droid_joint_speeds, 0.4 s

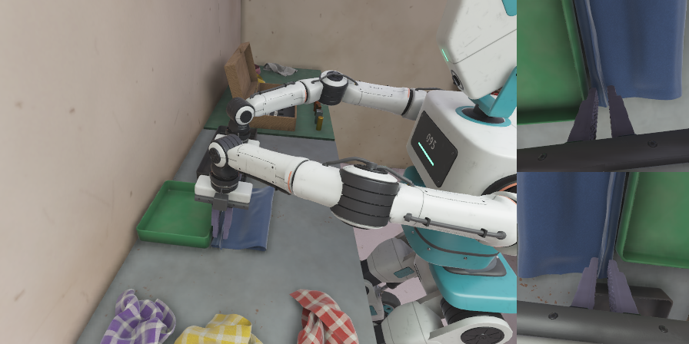R joints 97 7 -106 46 102 -80 -53, 632 -98 39, 9 0 -100, 100 1 9, 16. L joints 101 9 -115 51 -69 75 -51, 624 105 37, 9 0 -100, -100 -1 -9, 16. Torso joints 269. Base. Camera 484 626 624, 7 -81 -58, -99 -12 4

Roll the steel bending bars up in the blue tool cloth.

[0.14, -0.03, -0.04, -0.05, 0.13, -0.11, -0.03, 0.80, 0.14, 0.03, 0.05, 0.02, 0.05, 0.14, -0.01, 0.87, -0.001, 0.000, 0.000, 0.000]
